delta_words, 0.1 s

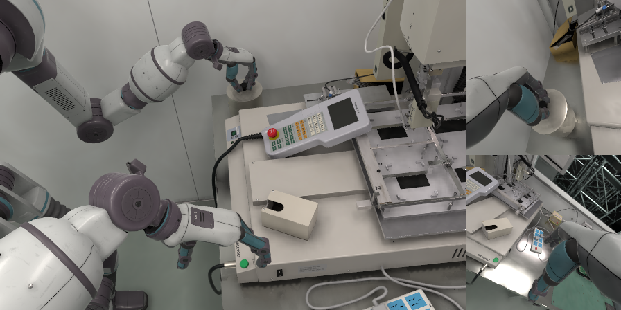R -95 745 436, 1 100 -1, 100 -1 7, 119, tips 21 -14 152, 30 130 154, 6 130 155. L -62 967 1205, 4 100 1, -83 4 -55, 11, tips 21 -42 152, 34 -72 155, 8 -75 153. Camera 1835, -7 73 68, 100 10 0

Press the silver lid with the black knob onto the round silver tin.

R right 3 up 1 away 2 tipaway 0t500500500 L right 1 down 6 tipleft 1 close 11t504471489i496516493m500514494
